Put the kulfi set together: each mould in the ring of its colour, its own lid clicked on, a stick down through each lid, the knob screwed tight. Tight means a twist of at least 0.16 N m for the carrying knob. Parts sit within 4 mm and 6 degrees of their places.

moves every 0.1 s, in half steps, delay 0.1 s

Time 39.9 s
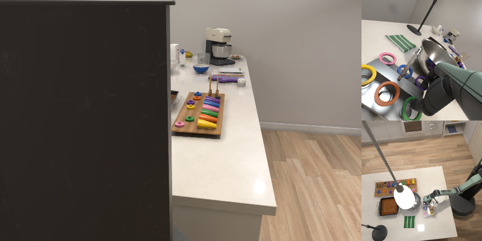C522 R444630534500600500514500599021t527529649i521584649m508554575r486552567e445609426

R568496498500498500500
R570496496500498498500
R570498496
R572498496500500498500
R574498496500500498500
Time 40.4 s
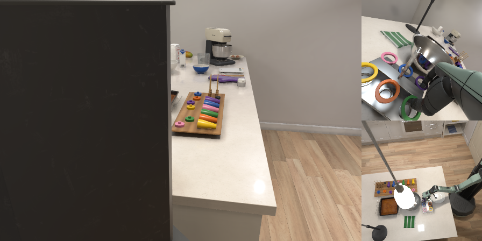C522 R458629534499600500510500599021t527530649i522585650m508554575r486552567e452608426

R574498496500500498500
R574498496500500498500
R574498494
R576496492
R578498492
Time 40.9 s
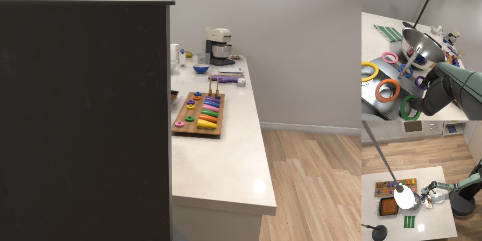C522 R474629533499600500509500600021t527530649i522585650m508554575r486552567e459607426

R580498492500504498500
R581496489500506498500
R581498487500508498500
R583498487500508498500
R583498487500506498500
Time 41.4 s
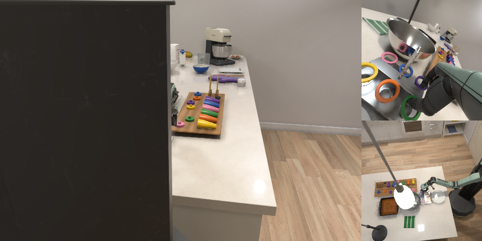C522 R489629531499600500512500599021t527530649i522585650m508554575r486552567e466606426

R585498485500506498500
R585496483500506498500
R585496483500506498500
R585498483500506498500
R585498481500506498500
